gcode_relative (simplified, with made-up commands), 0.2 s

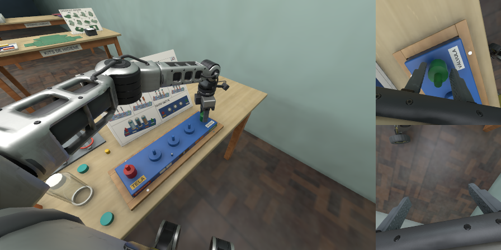R 330 -431 229, 1 0 -100, 100 9 1, 110. L 572 65 62, -1 0 -100, -92 -39 0, 45. Base. Head 15 46. Camera 118 21 464, 67 18 -72, 26 -97 0

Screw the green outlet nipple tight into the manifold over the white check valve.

T2 G91 G1 X0.0 Y0.0 Z0.0 A0.0 B0.0 C6.9 S44.7
